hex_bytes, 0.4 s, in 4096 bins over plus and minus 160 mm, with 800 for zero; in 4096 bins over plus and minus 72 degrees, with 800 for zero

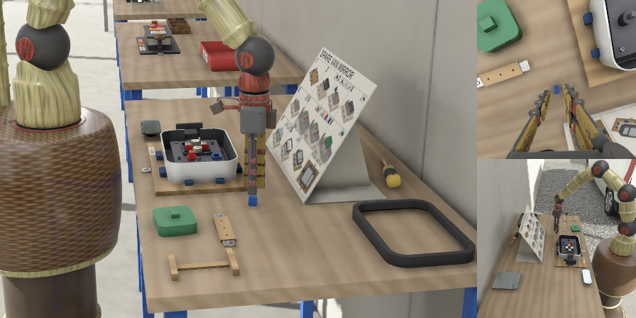R 36 604 1562, 0 100 0, 12 0 99, 30. Base. Camera 658, 0 33 94, 100 -1 0

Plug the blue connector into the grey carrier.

7FD7FC91381280583AC70800800800
